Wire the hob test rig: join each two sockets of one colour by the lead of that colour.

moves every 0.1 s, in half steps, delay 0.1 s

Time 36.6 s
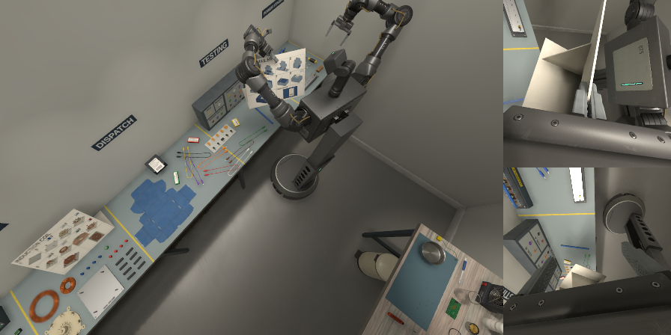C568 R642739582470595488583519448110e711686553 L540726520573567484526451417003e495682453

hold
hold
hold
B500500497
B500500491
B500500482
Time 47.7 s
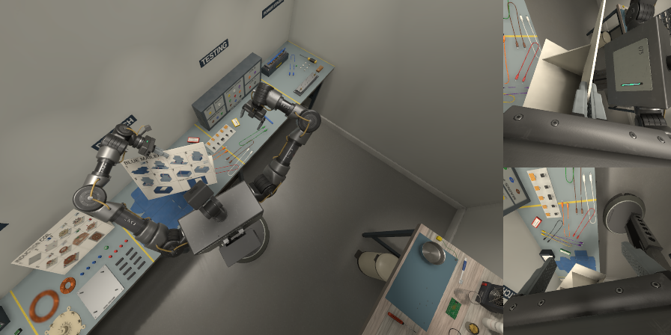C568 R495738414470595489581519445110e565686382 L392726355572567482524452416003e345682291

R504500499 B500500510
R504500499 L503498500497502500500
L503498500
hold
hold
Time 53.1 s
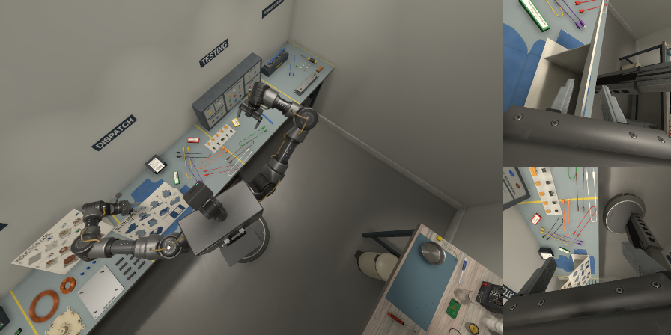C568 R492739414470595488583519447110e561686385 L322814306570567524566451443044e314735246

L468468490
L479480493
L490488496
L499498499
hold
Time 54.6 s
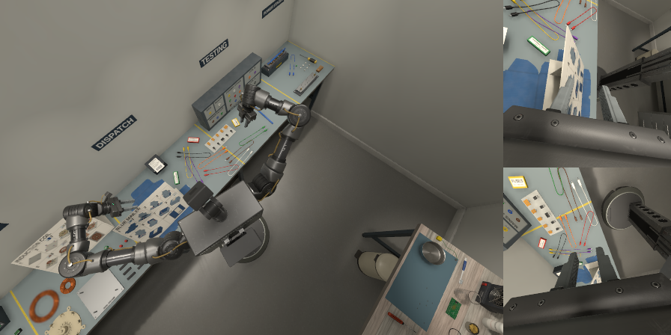C568 R487745415480597489560504420030e554686388 L327783304561573530563478426044e317725229

R482528504493540487500e470482501 L520460500511506511500
R482528501494540486500 L508478500
R482530498494540486500
R482530498494538486500
R483534500494538489500
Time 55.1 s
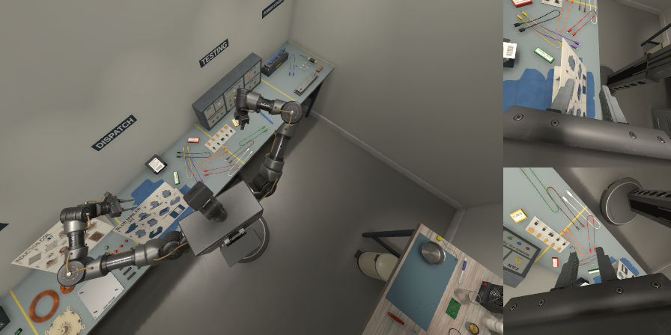C568 R483752416488599489529493405030e546684391 L331776304557576533562487422044e319724223

R484534501494538489500
R486536497493540487500
R487536496494540486500
R486536494494538486500
R486538494493538487500
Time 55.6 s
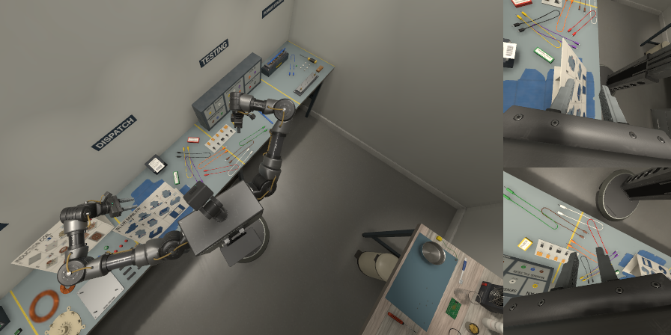C568 R479761415495599487495487401030e539686396 L331776304557575533562487422044e319724223

R487540493493540487500
R489540491493540487500
R490540490494538486500
R490540490494538486500e476516515
R489542489493538487500e476518515
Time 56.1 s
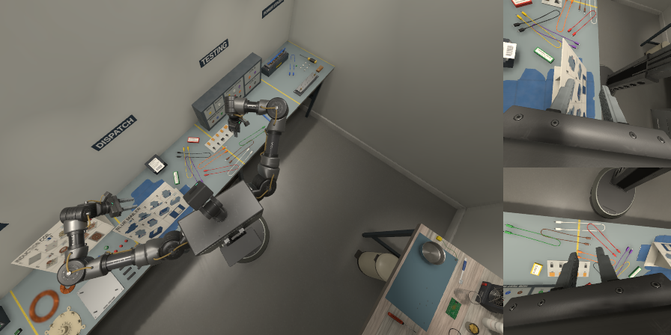C568 R476771413502598482461484409030e532691400 L331776304557575533562487423044e319724223

R489542486493540487500
R489542486493538487500
R490542484494538486500
R492542486493538487500
R492540483493540487500
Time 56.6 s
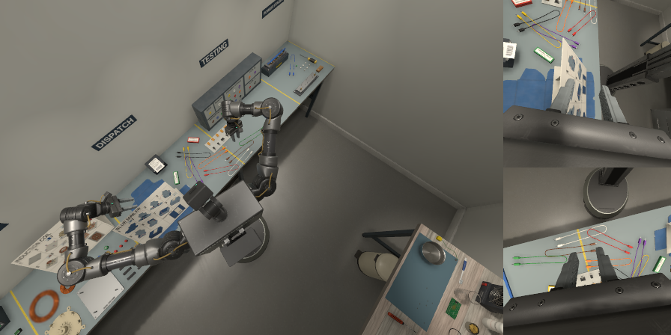C568 R473782410506597475432486428030e526697405 L331776304557575533562487423044e319724223

R492540483493540487500
R492540480493538484500
R490540482493538484500
R490538482492536486500
R493534484493534487500
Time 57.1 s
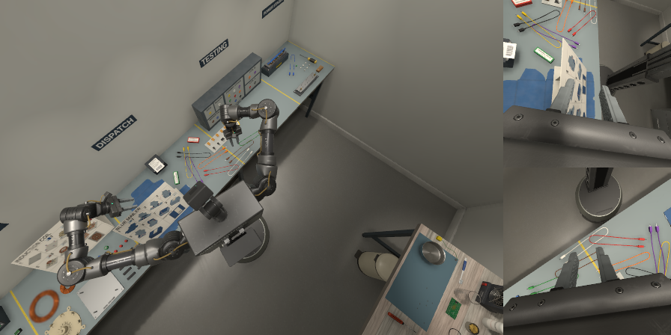C568 R471792405509594467411493456030e522705409 L331776304557575533562487423044e319724223

R496526487496526490500
R496520490497518494500
R497510494497510497500
L501500499
R500500500
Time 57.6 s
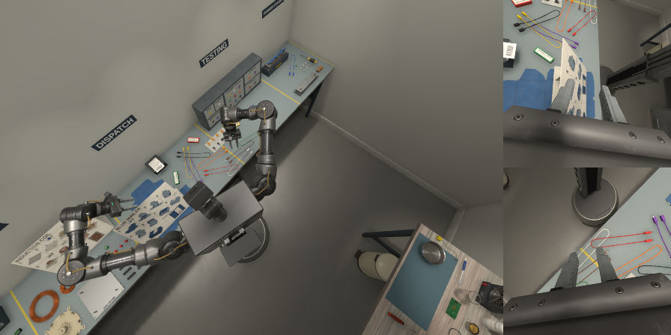C568 R470797403508592462404497472030e520711411 L331776304557575533562487422044e319724223

hold
hold
B500500503
B500500512
B500500526
R497498497 B500500539
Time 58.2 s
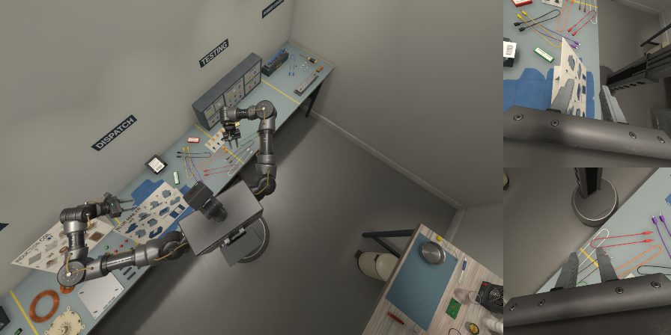C568 R468797403509592462404497471030e518711412 L331776303556576533563487423044e319724221

L497502494 B500500551
R496498496 B500500561
L497500494 B500500569
R499500499 B500500575
B500500577
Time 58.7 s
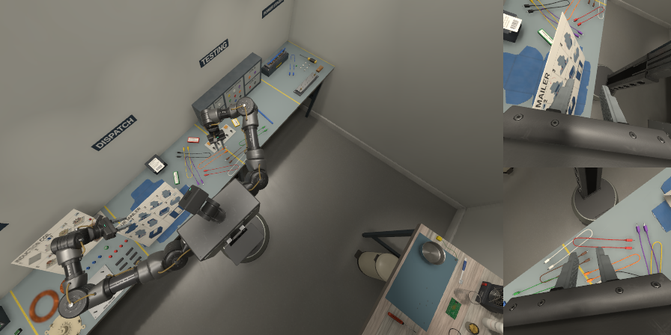C568 R446797400515592464410497456030e490711418 L327776279550575542574487434044e331724193

B500500578
B500500578
B500500574
B500500567
B500500558
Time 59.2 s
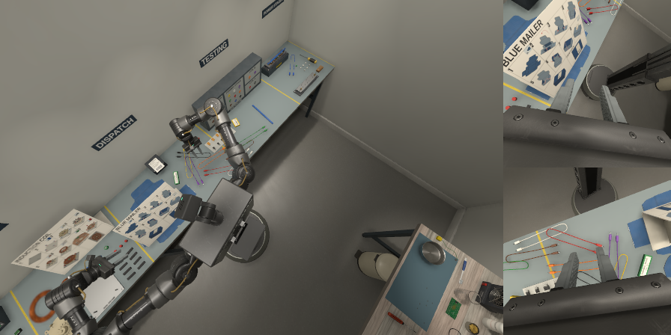C568 R407797386525592470428497430030e448711417 L331776234535575556591487460044e359724157

R503500503 B500500548
B500500536
L501498504 B500500523
R501500504 L500500506
R503500506
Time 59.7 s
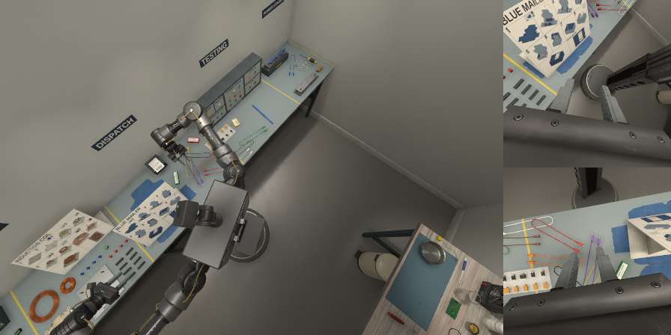C568 R390797374530592475440497420030e425711411 L339776212526575561596487475044e378724140

hold
L500498503
R501500499
hold
hold
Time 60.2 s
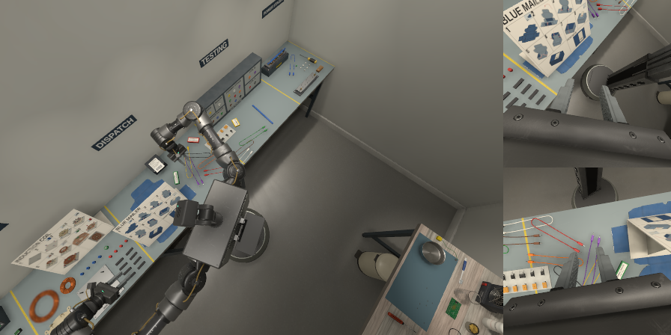C568 R390797375530592475440497420030e425711412 L339776212526576560596487475044e378724140

hold
hold
R497504506500506500500
R491510511501514501500
R484518518501526501500
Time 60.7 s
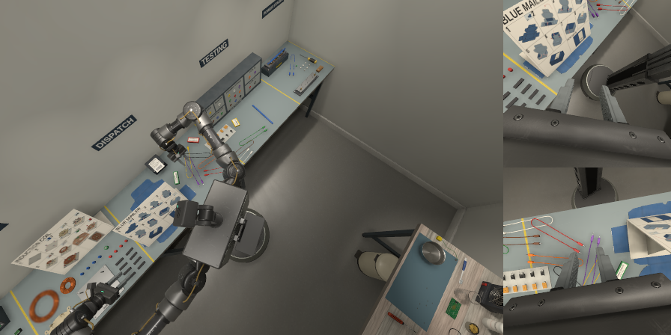C568 R390797375530592474440497420030e426711412 L339776212526575560596487475044e378724140

R480522522501532501500
R476526527503538503500
R473528529503540503500
R471530531503542503500
R473528529503542503500
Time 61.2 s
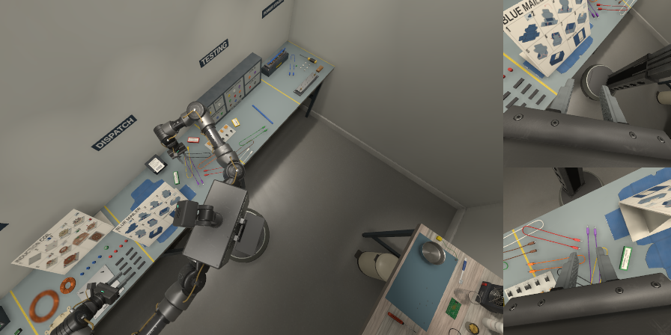C568 R385803380520593469420497440030e429717416 L339776212526575560596487475044e378724140

R473528529503542503500
R473528529501544501500
R471530531501542501500
R473530532501542501500
R473530532501542501500
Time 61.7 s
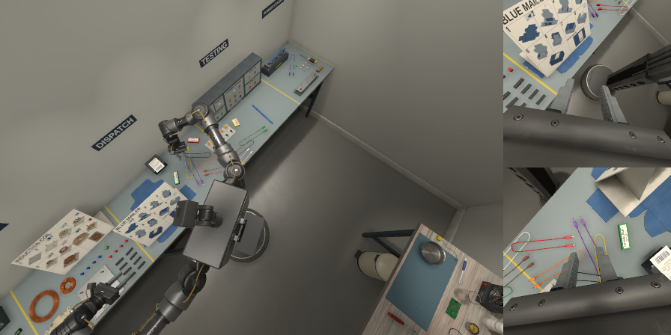C568 R378810388507594465404497473030e432724420 L339776212526575560596487475044e378724140

R471530531501542501500
R471530531500542500500e507520507
R471528531500542500500
R471530531500542503500
R470530532500542503500
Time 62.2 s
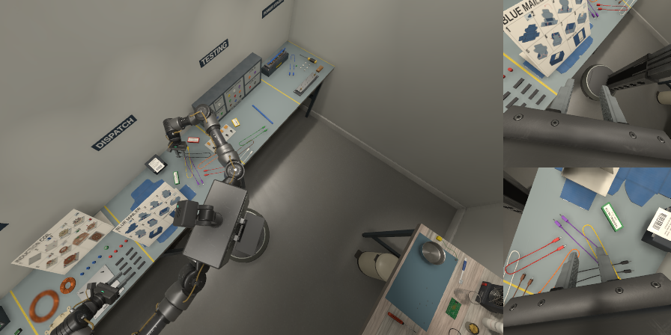C568 R371817396494594466400497509030e434730422 L339776212526575560596487475044e378724140

R471532534500542503500
R470530532499544501500
R470530532499544501500
R470530532500542503500
R470532532500542503500
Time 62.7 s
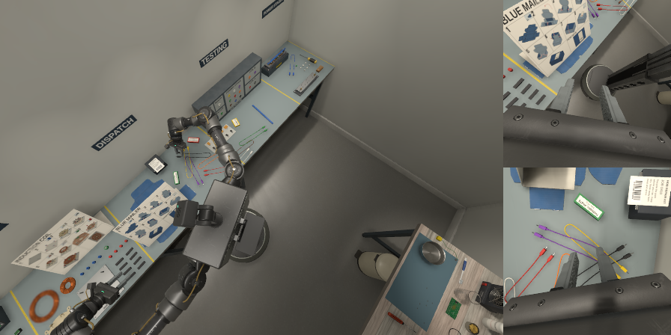C568 R363825404481593469410496544030e435738423 L339776212526575560596487475044e378724140

R470532532500542503500
R470532532499542504500
R471532534499542504500
R473532532499542504500
R471534531497542506500
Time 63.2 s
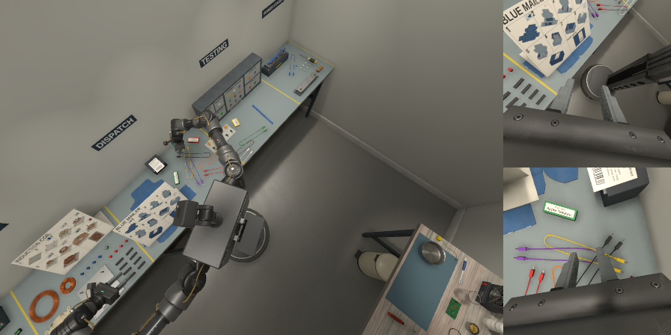C568 R356833412469593478432495573030e435745423 L339776212526575560596487475044e378724140

R473536529497542506500e496526496
R474538528497542506500
R476540527497542506500
R480544522497542506500
R483548520496542504500
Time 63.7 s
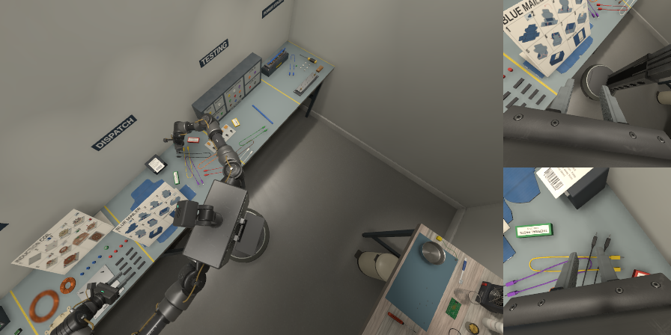C568 R349842419459591488462495593030e434753422 L339776212526575560596487475044e378724140

R487550515496542504500
R490552513494540506500
R493552507494536506500
R496542504496528504500
R497530503497520503500
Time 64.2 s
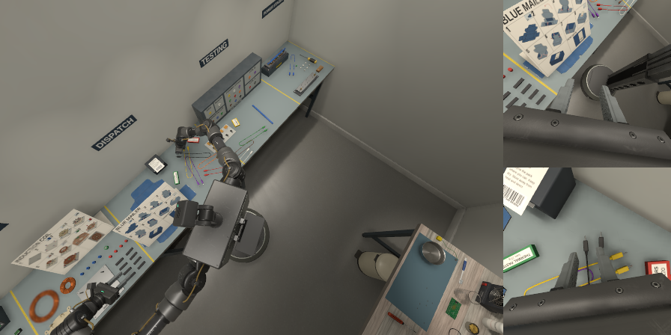C568 R346855423454589500497499600030e433764419 L339776212526575560596487475044e378724140

R497516503499512501500
hold
R500500500
hold
hold
R496510499
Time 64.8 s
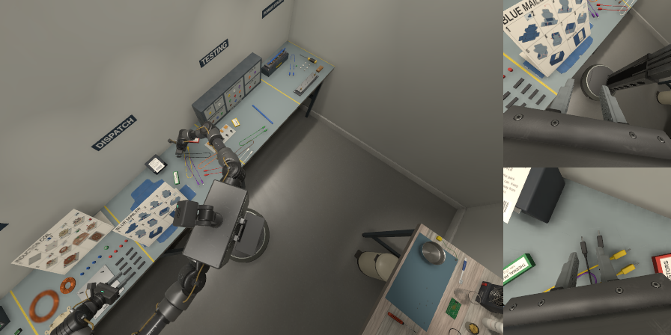C568 R345859423453588503506500600030e432767418 L339776212526575560596487475044e378724140

R492524494500498500500
R483542489
R480550489
R483552489500498500500
R490544496
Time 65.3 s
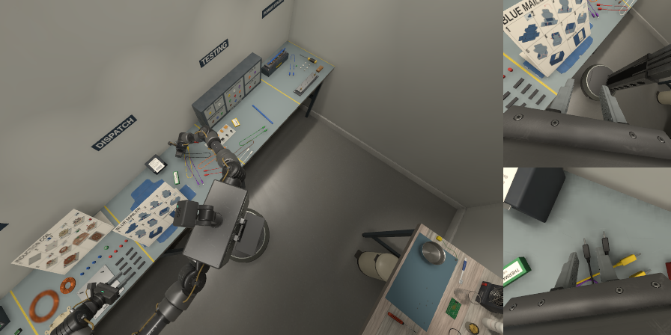C568 R343866421453588502505500600030e428772413 L339776212526575560596487475044e378724140

R494538497
R499528501
R500516500
R501506501
hold
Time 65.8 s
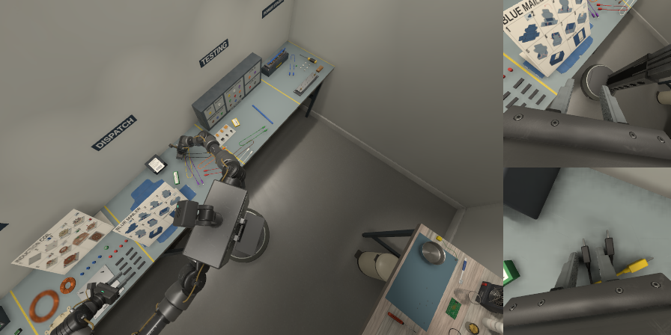C568 R341875421453588502505500600030e424778408 L339776212526575560596487475044e378724140

hold
hold
R500500500500500500470
hold
hold
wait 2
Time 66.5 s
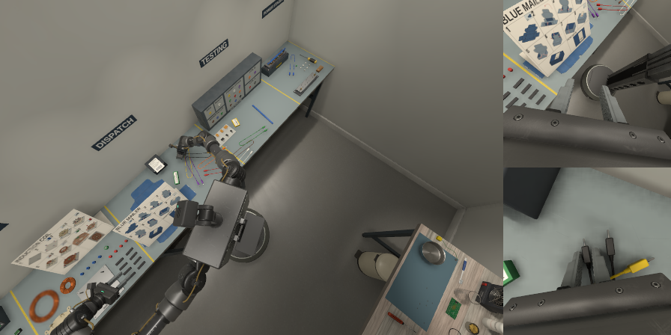C568 R341875421453588502505500600012e424778408 L339776212526575560596487475044e378724140

hold
R500490500e499486507
R500470500
R507444501501496499500
R521422504501488496500
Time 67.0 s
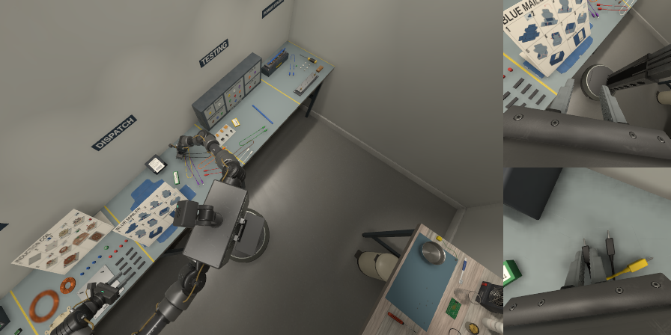C568 R341873421453588502505500600011e425776409 L339776212526575560596487475044e378724140

R538404507501480493500
R551394509502474490500
R559394509502472490500
R561392508502474490500e552418541
R559394509501478493500e555420536
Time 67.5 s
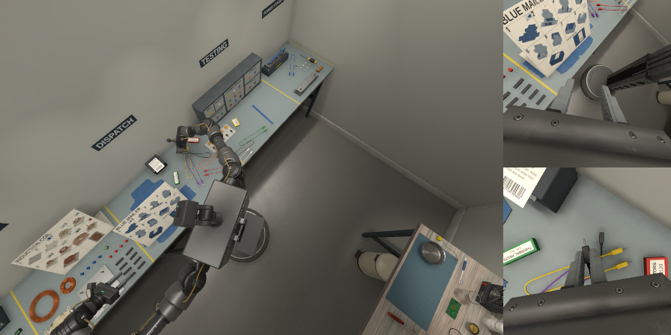C568 R350850422458591497488498599011e435759421 L339776212526575560596487475044e378724140

R557390506500480494500
R557392506499484496500
R555390505499486499500
R554388506500490500500
R552388505499492501500
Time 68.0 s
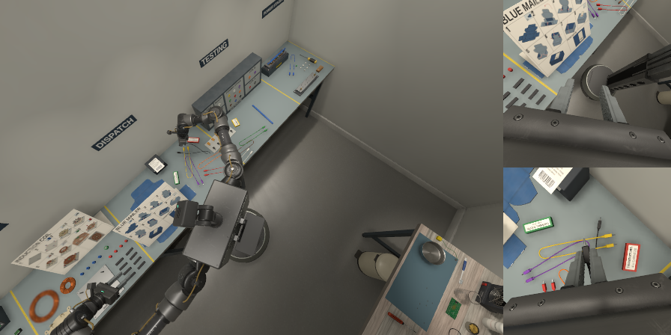C568 R364823424462592491473498596011e450742429 L339776212526575560596487475044e378724140

R547386505497494503500
R542386503496496504500
R535382502496498507500e557462506
R531380500496500510500e554462503
R525376500496502513500
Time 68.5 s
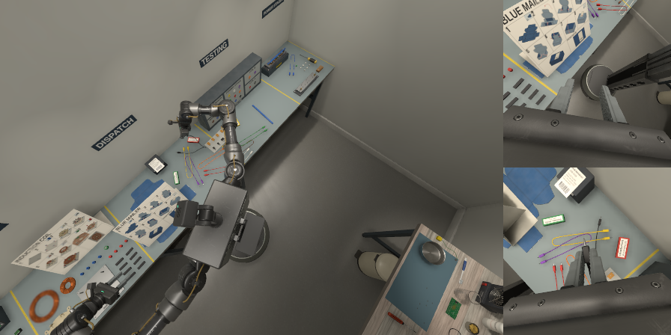C568 R376796425459590488469498595011e465733431 L339776212526575560596487475044e378724140

R521378499494502514500
R516378499494502517500
R511376500494502517500e531464495
R508376500494504517500e531452492
R507374499494504520500e531448489
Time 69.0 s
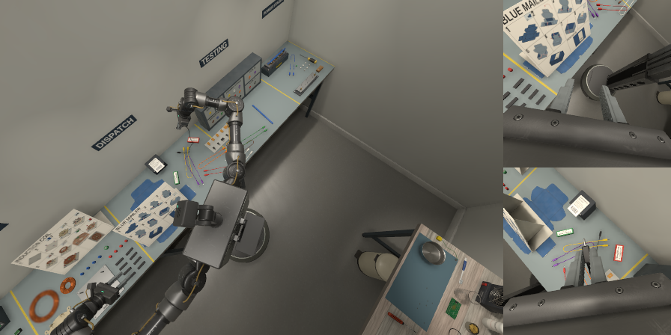C568 R381765425447583485471498596011e475725431 L339776212526575560596487475044e378724140

R507374496493504521500e531454489
R509376497494504523500e528462489
R507374499493506524500e526464489
R506374500491506525500e521472490
R504372499487506527500e517476492
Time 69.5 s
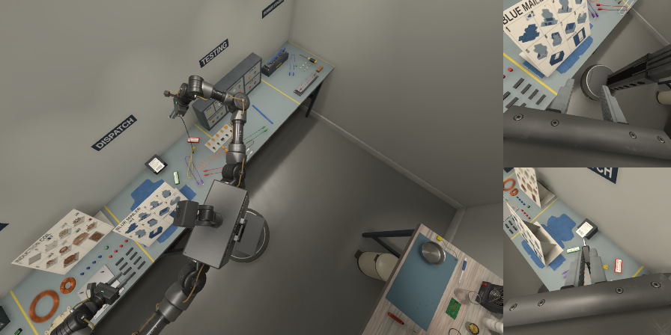C568 R382734425432572484475499597011e482714429 L339776212526575560596487475044e378724140

R506372497486504528500e514480492
R509372492484504530500
R511376480484500530500
R513396453486492523500
R516424420490482513500
